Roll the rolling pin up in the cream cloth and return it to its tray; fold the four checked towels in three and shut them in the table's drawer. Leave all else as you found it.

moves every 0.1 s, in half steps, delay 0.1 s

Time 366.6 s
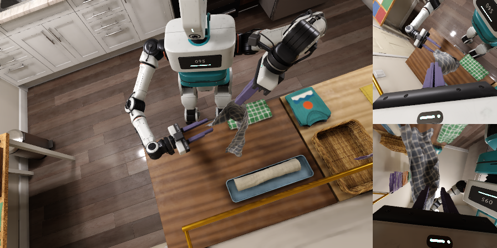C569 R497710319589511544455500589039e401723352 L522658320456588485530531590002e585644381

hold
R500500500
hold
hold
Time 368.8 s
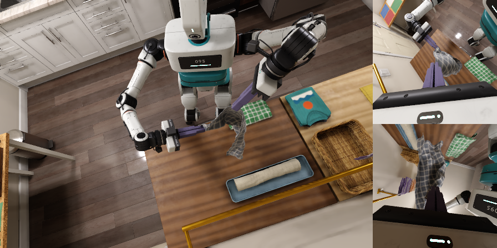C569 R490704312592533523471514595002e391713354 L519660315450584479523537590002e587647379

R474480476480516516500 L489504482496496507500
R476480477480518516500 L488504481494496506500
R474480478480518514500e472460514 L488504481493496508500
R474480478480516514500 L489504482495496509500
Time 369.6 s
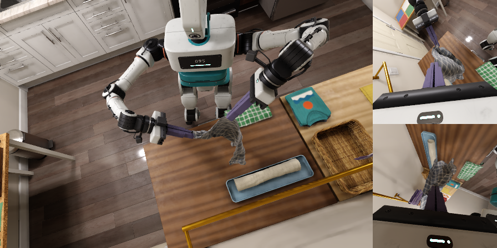C569 R478695302582555488489538592002e382698359 L514662306442576470515545588002e590650378

R472476478480516516500 L488504481495496509500
R472476476480516516500 L489504482496496507500
R472478476480516514500 L489504482496496507500
R472476478480516514500 L489504482494496506500
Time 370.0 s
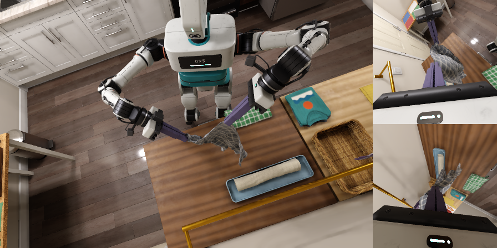C569 R472690297573561469494550586002e380692361 L511662302439572466510549587002e592652377

R472476478480518516500 L489504482494496506500
R472476478478518516500 L489504482495496509500e503504499
R472474478478516514500 L489504482495496509500e503504499
R470474477480516514500 L489502482496496507500e503504499
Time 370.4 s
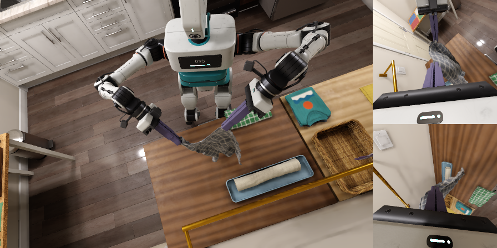C569 R466684292561562451498563578002e378687364 L509663298436567462504553585002e593653377

R470474477480516516500 L489504482496496507500
R470474477480518516500 L489504482495496509500
R470474477480518516500 L489504482493496508500
R471474480480516514500 L489502482494496506500
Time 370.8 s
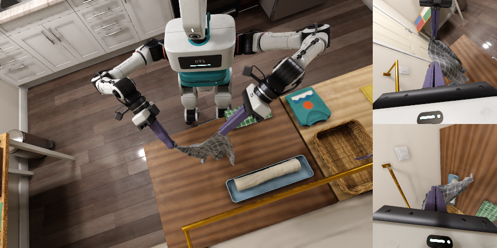C569 R460679287546560435499574567002e378682365 L507664294434562457499556583002e594655376

R471472480480516514500e499478510 L489504482496496507500
R469472479480516516500 L488504481496496507500
R469472479480516516500 L489504482495496509500
R471472480480518514500 L489502482495498509500
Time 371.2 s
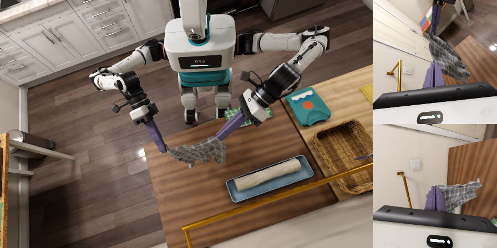C569 R453673282531554422498583556002e378678367 L504665290432557453494559581002e594656375

R471470480478518514500 L492502480496496507500
R471472480480516516500 L492504480496496507500
R470472481480514514500 L489504483496496507500
R482482490489510509500 L493502489496498505500
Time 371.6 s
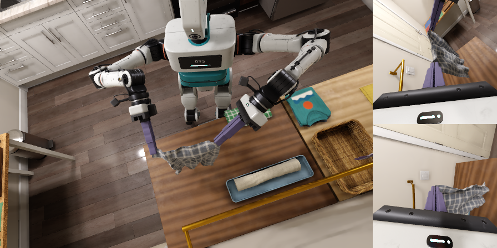C569 R447666278515543411494590543002e379675367 L502666286430551450489561578002e594658374

hold
hold
hold
hold
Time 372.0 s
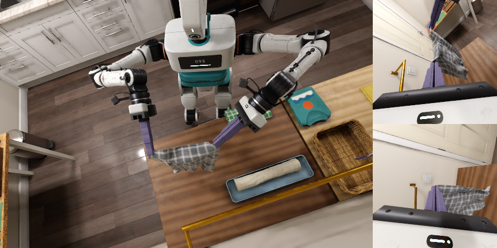C569 R446666278513542410494591542002e379675367 L502666286430550450488562578002e594658373

B499500502
B496500513
B490500530
R504498501 L505498504 B486499545
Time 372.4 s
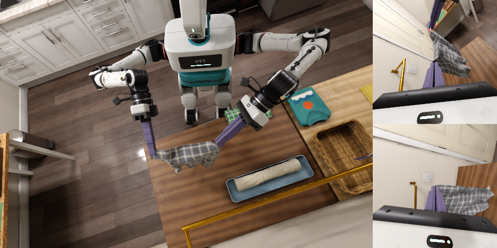C569 R452666277517543411492590542002e382675365 L507666288432551447485561578002e597658380

R506498502497500501500 B484499551
B485500545
B490500530
hold
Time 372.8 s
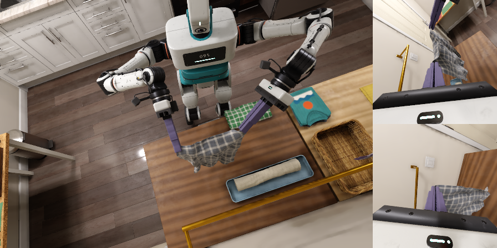C569 R474666281528542414486591540002e392675357 L527666299439550438475562575002e603658401

R494502498 L496502494
hold
hold
hold
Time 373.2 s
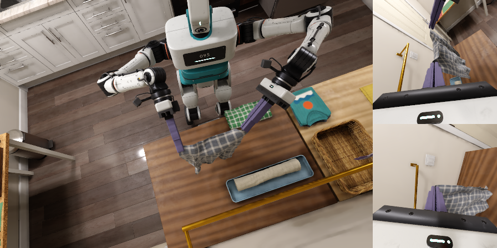C569 R473666280529542414487591540002e391675357 L526666298440551438475562575002e602658400

hold
hold
hold
R500498500
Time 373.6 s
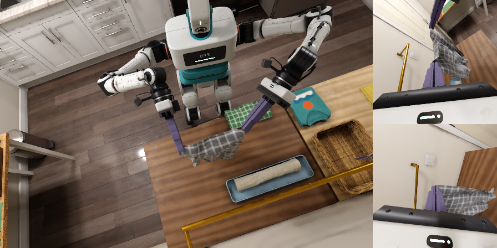C569 R473666280528542414487591540002e391675357 L526666298440550438475562575002e603658400

hold
R500500500
hold
hold
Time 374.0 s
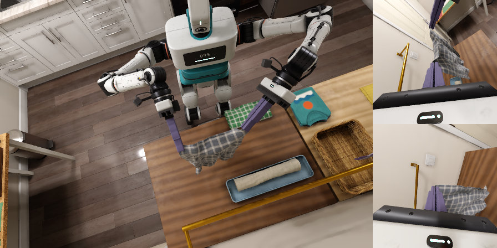C569 R473666280528542414487591540002e391675357 L526666298440550438475562575002e603658400

hold
hold
hold
hold
